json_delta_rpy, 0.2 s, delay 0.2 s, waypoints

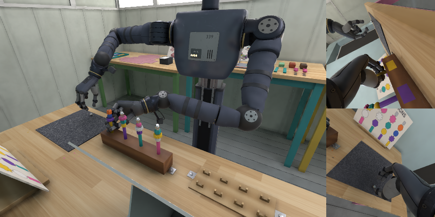R 396 -440 57, 2 -4 -100, 97 -23 3, 25, tips 14 27 124, 24 67 126, 6 67 125, -10 40 66, -22 39 60. L 508 -210 66, 96 -12 -25, 12 99 -1, 0, tips 16 -41 122, 24 -55 126, 6 -49 123, -10 -43 56, -22 -42 51. Base. Camera 885 203 407, -79 -41 -46, -45 89 -3

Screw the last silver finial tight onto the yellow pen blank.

{"right": {"position": {"x": -2.3, "y": -7.5, "z": -23.9}, "rotation": {"roll": 2.6, "pitch": 1.5, "yaw": 5.9}, "index": {"index_x": -0.1, "index_y": -0.4, "index_z": -0.1}, "middle": {"middle_x": 0.0, "middle_y": 0.5, "middle_z": -0.1}, "ring": {"ring_x": 0.0, "ring_y": 0.0, "ring_z": 0.1}, "little": {"little_x": 0.3, "little_y": 0.0, "little_z": -0.9}}, "left": {"position": {"x": -8.4, "y": -3.2, "z": -1.2}, "rotation": {"roll": 0.2, "pitch": 0.1, "yaw": -0.2}, "thumb": {"thumb_x": 4.1, "thumb_y": -31.2, "thumb_z": -18.3}, "index": {"index_x": -6.7, "index_y": 23.8, "index_z": -12.1}, "middle": {"middle_x": -1.4, "middle_y": 13.5, "middle_z": -9.2}, "ring": {"ring_x": 0.5, "ring_y": 1.2, "ring_z": 0.8}, "little": {"little_x": 0.7, "little_y": 0.9, "little_z": 0.8}}, "base": {"forward": -0.1, "left": 0.1, "turn_left": 0.0}}
